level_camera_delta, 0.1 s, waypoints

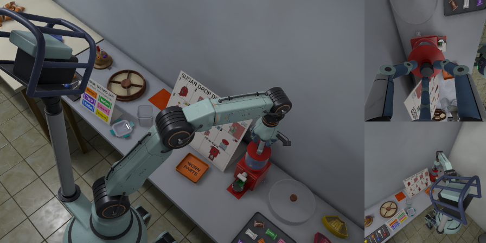R 314 1069 687, -1 100 -2, -99 -1 -15, 38, tips 0 -27 146, 23 14 146, -24 14 146. Base. Camera 1324, 1 80 60, 100 -1 0

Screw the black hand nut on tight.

R500500499500500500491t500504500i496498500m504497500 B500499500
